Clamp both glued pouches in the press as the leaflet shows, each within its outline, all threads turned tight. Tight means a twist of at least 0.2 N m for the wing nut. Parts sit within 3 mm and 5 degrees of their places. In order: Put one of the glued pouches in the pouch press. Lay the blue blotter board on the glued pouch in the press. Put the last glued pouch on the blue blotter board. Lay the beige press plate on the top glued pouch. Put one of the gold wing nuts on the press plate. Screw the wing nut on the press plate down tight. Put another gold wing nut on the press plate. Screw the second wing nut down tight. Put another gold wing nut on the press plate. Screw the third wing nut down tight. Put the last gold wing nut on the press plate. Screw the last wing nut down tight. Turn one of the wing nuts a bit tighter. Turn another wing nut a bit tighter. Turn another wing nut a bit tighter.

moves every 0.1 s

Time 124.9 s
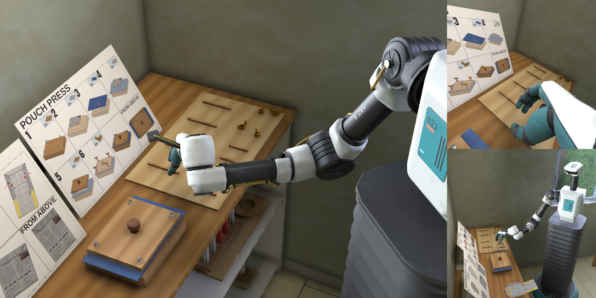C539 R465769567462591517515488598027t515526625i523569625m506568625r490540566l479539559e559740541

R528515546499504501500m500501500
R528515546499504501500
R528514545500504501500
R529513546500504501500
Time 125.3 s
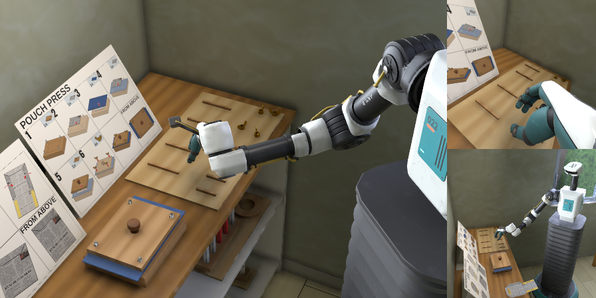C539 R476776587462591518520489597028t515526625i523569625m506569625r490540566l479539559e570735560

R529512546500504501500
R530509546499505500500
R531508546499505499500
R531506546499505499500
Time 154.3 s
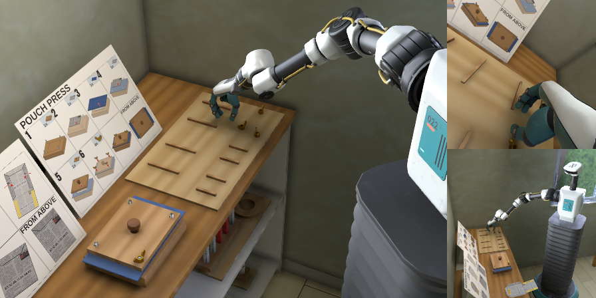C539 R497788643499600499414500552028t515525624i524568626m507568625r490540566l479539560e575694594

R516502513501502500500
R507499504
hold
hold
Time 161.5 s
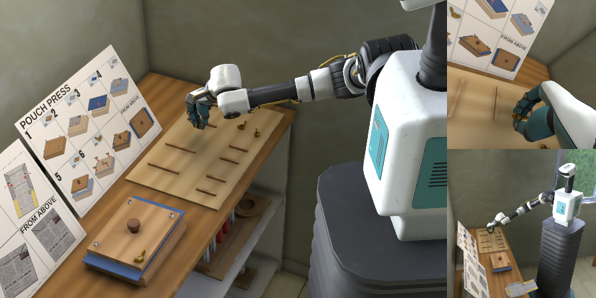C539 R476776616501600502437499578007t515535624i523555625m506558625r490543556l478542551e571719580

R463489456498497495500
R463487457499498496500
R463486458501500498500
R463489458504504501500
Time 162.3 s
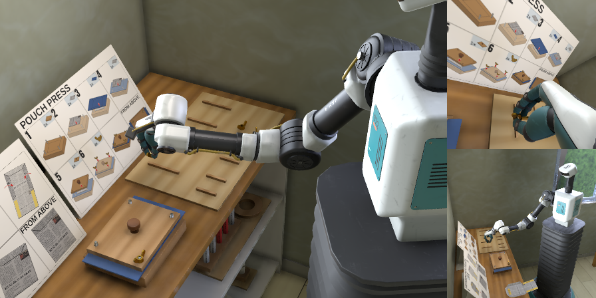C539 R447772579502600506441496581007t515535624i523555625m506558625r490543556l478542551e539737540

R478511450498496502500
R481509450497494501500
R483506452497494501500
R486504459497494501500
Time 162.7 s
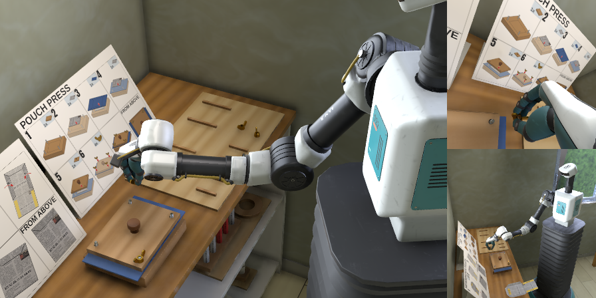C539 R438777559500600503436498577007t515535624i523555625m506558625r490543556l478542551e533737525

R490502470497495500500
R495500484
hold
hold
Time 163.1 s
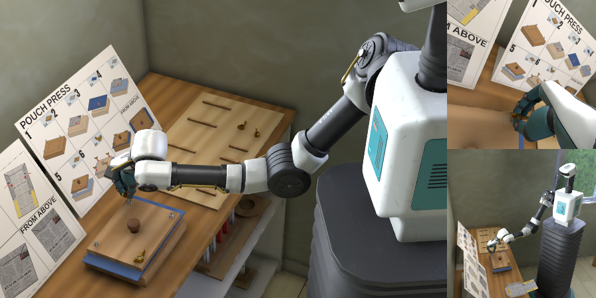C539 R435778550500600500432500574007t515535624i523555625m506558625r490543556l478542551e531737521

hold
hold
R502505501
R502512504500500501500
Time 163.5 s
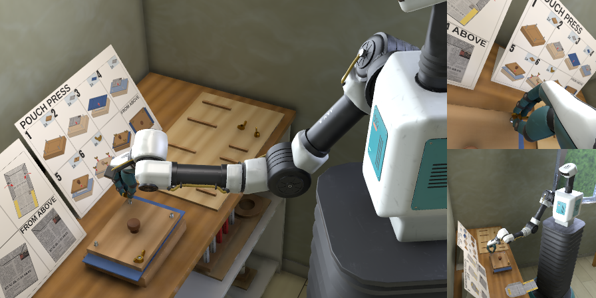C539 R435779551500600500432500574007t515535624i523555625m506558625r490543556l478542551e532737521

R502512504
R502507502
R501504500
R501503499501501500500
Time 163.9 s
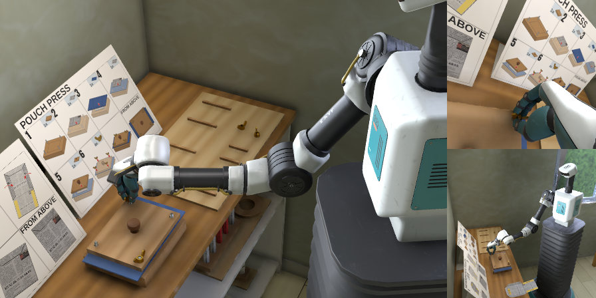C539 R435783552500600500432500574007t515535624i523555625m506558625r490543556l478542551e532737522

R501502499t501510497m500493497
R501503499
hold
hold
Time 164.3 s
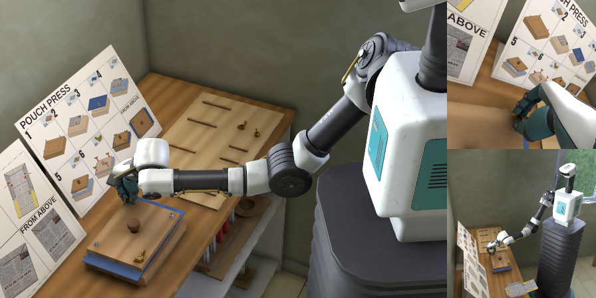C539 R435784552499600501433499574007t515534624i523555625m506557625r490543556l478542551e532737521

Rt501509498i499496499m500496498
Rt500503499i500499499m500499499
Rt500499500i500501500m500501500
Rt500497500i500503500m500503500
Rt500495500i500505500m500506500
Rt500485500i501519500m500517500r500498503l500498503
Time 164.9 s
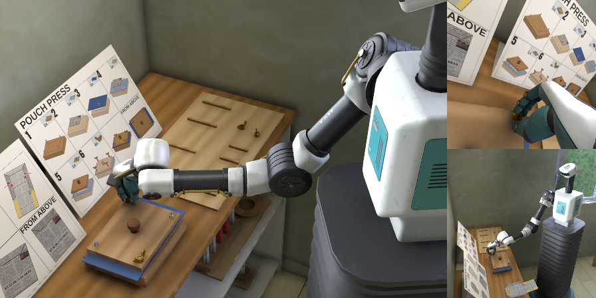C539 R435785552500600501433499574014t515531624i523558625m506560625r490543556l478542551e532737521

Rt500489500i500518500m500514501r500499503l500499503
Ri500511500m500508501r500498506l501498506
Rt500499500i500502500r500499504l501500504
Ri500499500l500500503
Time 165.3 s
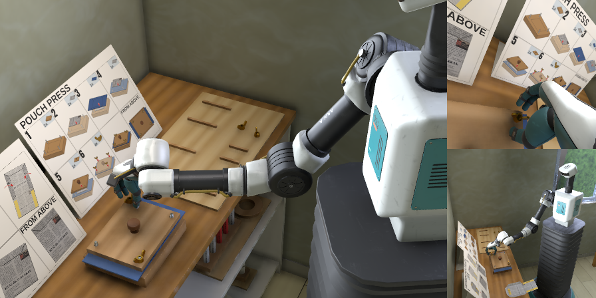C539 R435785552500600501433499574039t515520624i524574625m506574626r490541562l478540556e532737521

Rr500500502l500500502
Rr500500502
Rr500500502
Rr500500502l501500501
R500497499
R494494499l500499501
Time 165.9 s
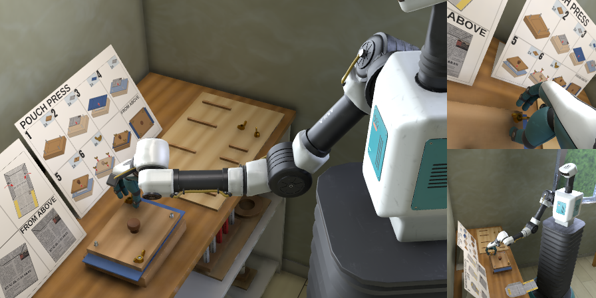C539 R435785552500600501433499574039t515520624i524574625m506573626r490541565l479540559e532737521

R488491498r500499501
R489492499
R494496501
R494498504
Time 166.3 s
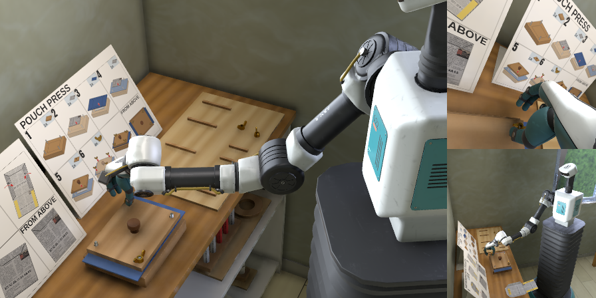C539 R431783553500600501433499574039t515520624i524574625m506573626r490540566l478539560e528734521

R491497506
R491497508
R493498511t501504500
R497498512
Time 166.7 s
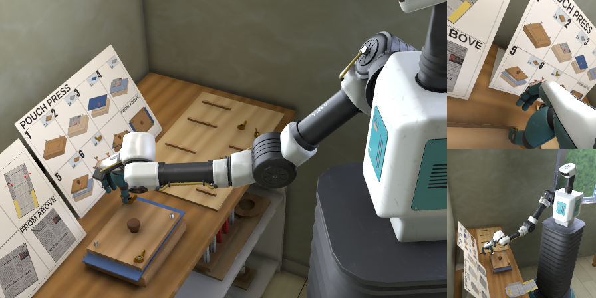C539 R427783556500600500433500574043t515516625i524574625m506573626r490540566l478539560e524731523

R501497513t501506499
R505498512t500508499
R508498510t498508499
R507498506t497507499
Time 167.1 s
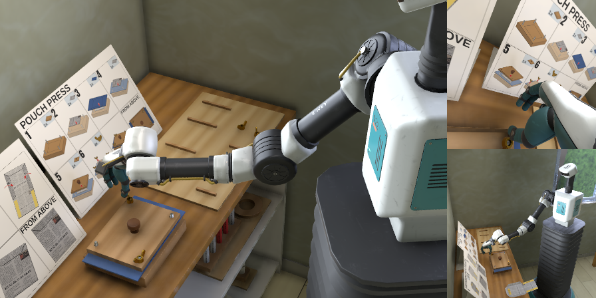C539 R428782561499600500433499574037t518522624i524574625m506573626r490540566l478539560e524731526

Rt496504499
R502499500500499500500
R502499499t496500500
Rt496498500
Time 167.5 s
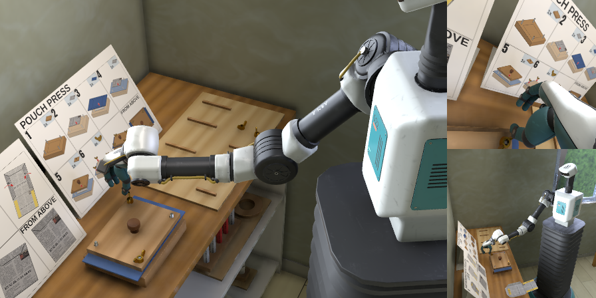C539 R429783561499600500433499574034t516525624i524574625m506573626r490540566l478539560e525732526

Rt496497500
Rt496496501
Rt496496501
Rt497495501
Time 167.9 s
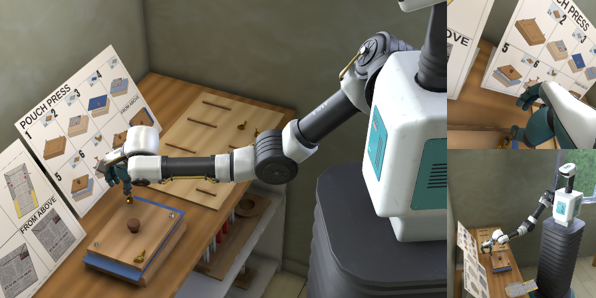C539 R429783561500600500433499574036t514523624i524574625m506573626r490540566l478539560e525732526

hold
Rt499495500
hold
R502498499
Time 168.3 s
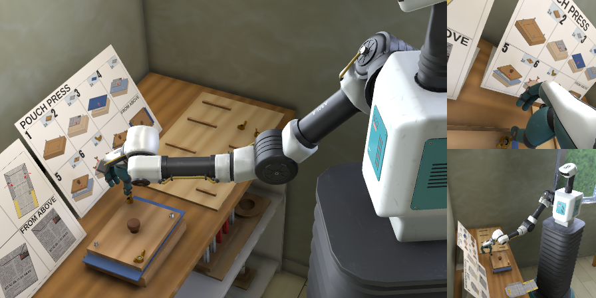C539 R429783561500600500433499574037t513522624i524574625m506573626r490540566l478539560e525732526

R506498501t500495500
R510499502t500495500
R514499500t500495500
R515499496
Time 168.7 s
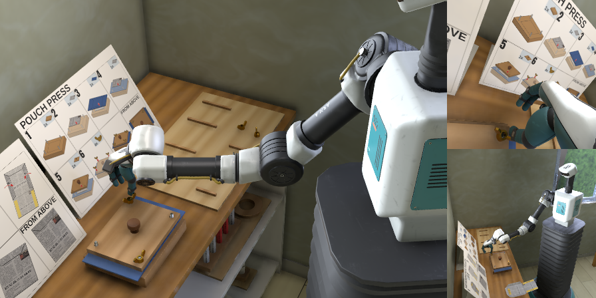C539 R432783561499600500433499574038t516521624i524574625m506573626r490540566l478539560e528734527

R513499491
R509499487t497495501
R504499485
R499498484t500496501
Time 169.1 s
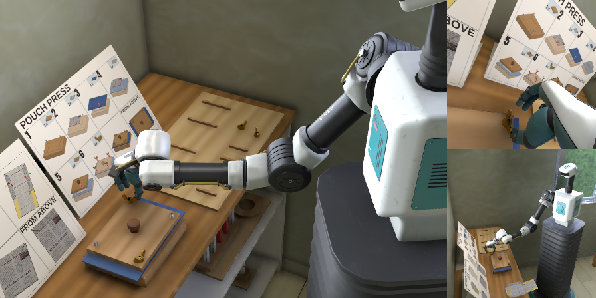C539 R435783557499600500433499574041t512518625i524574625m506573626r490540566l478539560e532737525

R495498487t502498500
R491497489t503499500
R489497493t504500500
R489498497t504501500
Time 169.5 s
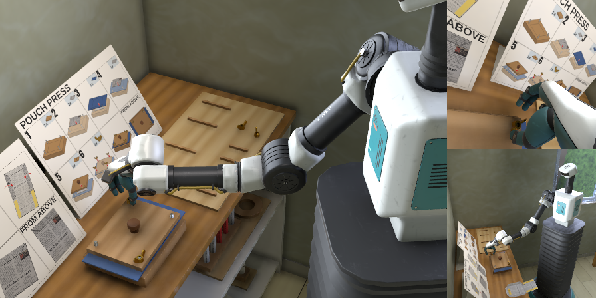C539 R432783553500600500433499574042t512517625i524574625m506573626r490540566l478539560e529735522

R489498501t505502500
R490498504t505503500
R491497508t505504500
R494497511t504505500
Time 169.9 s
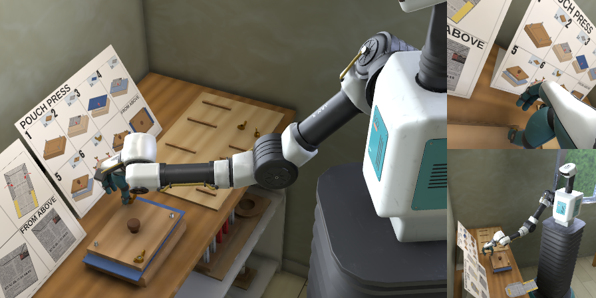C539 R427783555500600500432500574043t516515625i524574625m506573626r490540566l478539560e524732522

R498498512t502507500
R502498512t501508499
R506498511t499508499
R509498510t498507499
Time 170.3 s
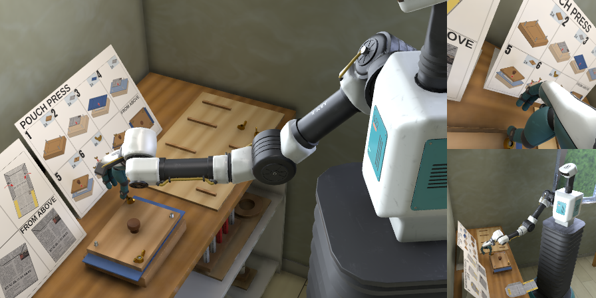C539 R428783560499600500433499574038t520521624i524574625m506573626r490540566l478539560e524731525

R512499507t496505499
R514499504t495503499
R516499500t494501500
R516500496t494499500
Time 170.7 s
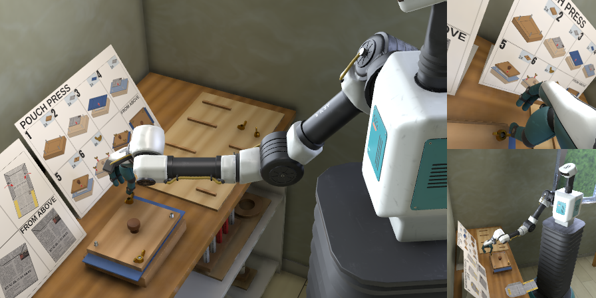C539 R433783561499600500433499574032t517527623i524574625m506573626r490540566l478539560e528734527

R513500490t494497501
R509500486t496494501
R503499484t498493501
R498499484t500492501
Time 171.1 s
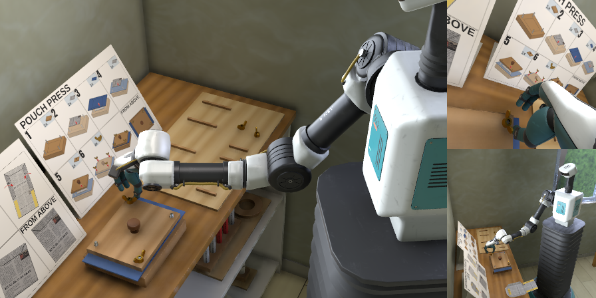C539 R435783557499600500433499574035t511524624i524574625m506573626r490540566l478539560e532737525

R494498486t502493501
R492498489t503494501
R490498493t505495500
R488498497t506497500
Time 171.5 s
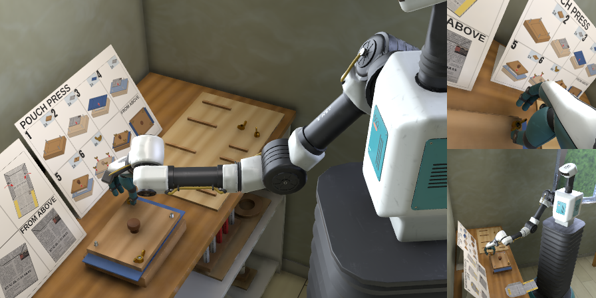C539 R432783553500600500432499574042t511517624i524574625m506573626r490540566l478539560e529735522

R488497501t506499500
R490497505t506502500
R492498509t505504500
R495498511t504506500
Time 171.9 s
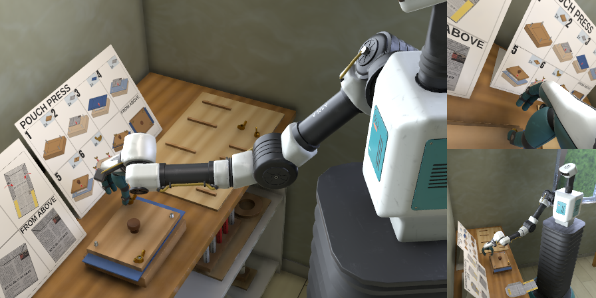C539 R427783556500600500432500574045t516514625i524574625m506573626r490540566l478539560e524731522

R499498512t502507500
R502498512t501508499
R506498511t499509499
R509498510t498508499
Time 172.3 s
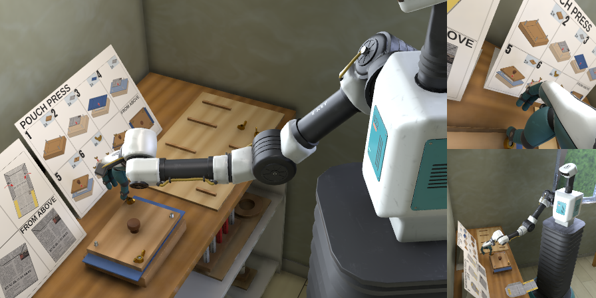C539 R428783560499600500433499574039t520520624i524574625m506573626r490540566l478539560e524731525

R512498507t496507499
R514499504t495504499
R516499499t494502500
R516500495t494499500
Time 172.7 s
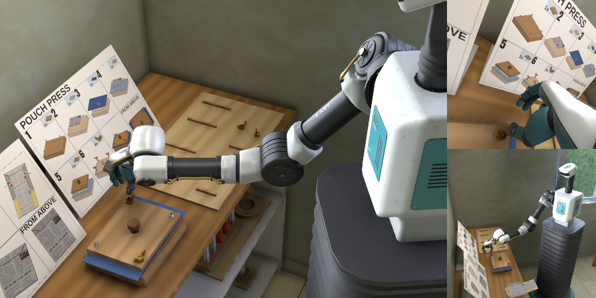C539 R433783561499600500433499574032t518527623i524574625m506573626r490540566l478539560e529734527

R513500490t494497501
R509500486t495494501
R504500484t497493501
R499499485t499492501
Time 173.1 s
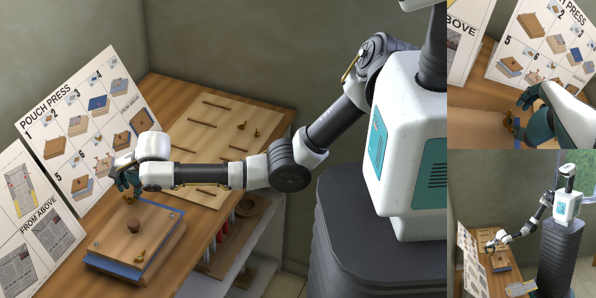C539 R435784557500600500433499574034t511524624i524574625m506573626r490540566l478539560e532737525

R494498487t501492501
R491498489t502493501
R489498493t504495500
R488498498t505497500
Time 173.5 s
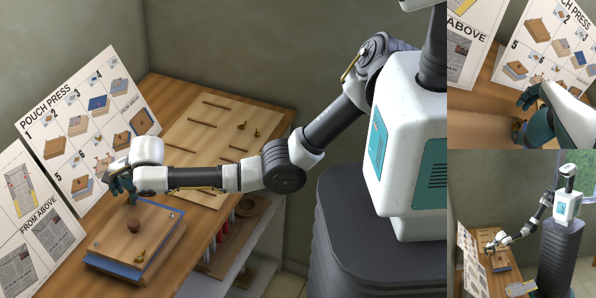C539 R431784553500600500432499574042t510517624i524574625m506573626r490540566l478539560e529735522

R488497502t506499500
R489497505t506502500
R492497509t506504500
R496498512t505506500
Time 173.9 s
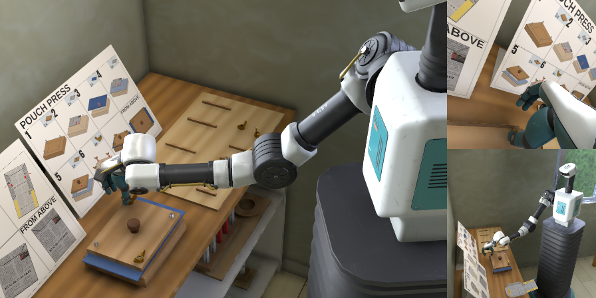C539 R427784556500600500432500574045t516514625i524574625m506573626r490540566l478539560e524731523

R500498513t503508500
R503498512t501509500
R506498511t499509499
R509498509t497508499
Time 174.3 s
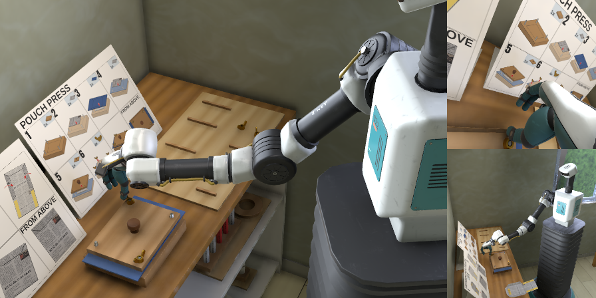C539 R428784560499600500433499574039t520520625i524574625m506573626r490540566l478539560e524731525

R513499506t496506499
R515499503t495504500
R516499499t494501500
R515500494t494499500
